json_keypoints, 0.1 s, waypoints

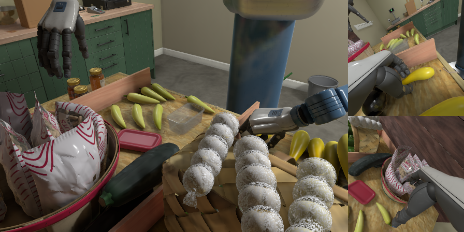R 474 -686 1154, 0 0 -100, 100 0 0, 136, tips 21 -15 175, 30 148 177, 6 149 178, -18 150 173, -40 147 146. L 473 -72 876, -21 -7 -97, 36 92 -15, 35, tips 21 -38 177, 33 -94 178, 9 -95 178, -14 -57 94, -30 -56 85. Camera 1270 -272 1467, -84 -11 -53, -11 99 -2
{"right": {"points": [474.4, -686.2, 1274.3, 396.0, -685.8, 1154.5, 552.3, -685.9, 1154.2], "thumb": [21.2, -15.5, 175.3], "index": [29.9, 148.4, 177.0], "middle": [5.6, 149.1, 178.0], "ring": [-17.8, 149.7, 172.7], "little": [-39.9, 147.0, 145.9]}, "left": {"points": [498.1, -63.2, 992.9, 482.6, -46.4, 871.9, 462.5, -97.4, 880.1], "thumb": [20.9, -37.8, 176.7], "index": [33.5, -94.4, 177.6], "middle": [8.6, -94.7, 178.2], "ring": [-14.2, -57.2, 94.0], "little": [-30.4, -55.5, 84.6]}}

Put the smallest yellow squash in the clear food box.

{"right": {"points": [474.3, -686.0, 1274.3, 396.1, -685.7, 1154.4, 552.4, -685.7, 1154.3]}, "left": {"points": [496.9, -66.8, 993.4, 482.2, -46.2, 872.9, 463.0, -97.4, 879.1], "thumb": [20.8, -37.7, 176.7], "index": [33.4, -95.0, 178.5], "middle": [8.6, -94.9, 178.3], "ring": [-14.2, -57.3, 94.2], "little": [-30.1, -55.6, 83.0]}}
